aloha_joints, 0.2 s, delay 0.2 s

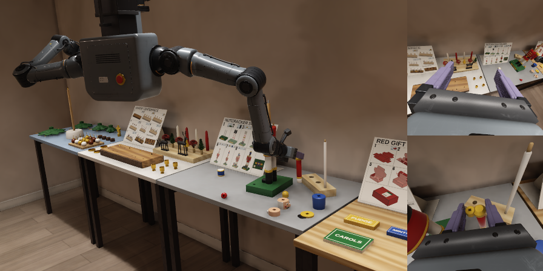R joints 7 79 -79 83 49 -18 -88, 398 -640 971, 87 -28 -40, -31 -95 0, 45. L joints 112 115 -79 121 -61 34 -101, 385 452 1428, 69 -55 -48, -62 -78 0, 94. Torso joints 610. Base. Camera -1369 -1187 1532, 84 49 -23, 49 -87 -7
[1.949, 2.002, -1.374, 2.113, -1.068, 0.600, -1.764, 1.00, 0.124, 1.372, -1.379, 1.449, 0.849, -0.306, -1.529, 0.48, 0.610, 0.000, 0.000, 0.000]

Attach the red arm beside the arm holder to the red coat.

[1.949, 2.002, -1.373, 2.113, -1.068, 0.600, -1.764, 1.00, 0.137, 1.442, -1.390, 1.375, 0.869, 0.069, -1.533, 0.37, 0.610, 0.000, 0.000, 0.000]
